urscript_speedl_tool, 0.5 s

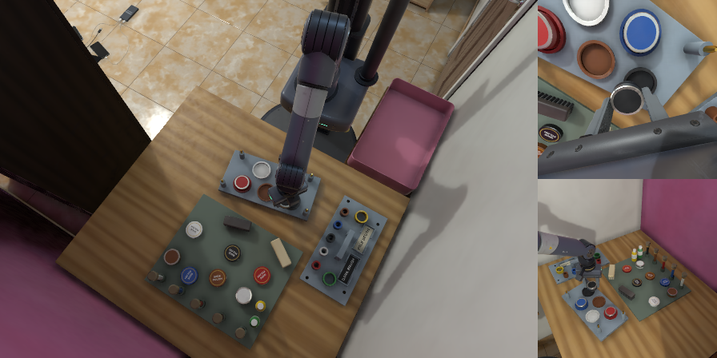R 64 1044 311, -1 100 -1, 89 1 45, 49. Base. Camera 1116, 1 94 34, 100 -1 0

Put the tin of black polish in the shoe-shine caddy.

speedl(in_tool([-0.002, 0.040, 0.027, 0.00, 0.00, 0.00]), a=5)
rq_move(166)
set_base([0.000, 0.000, 0.000])
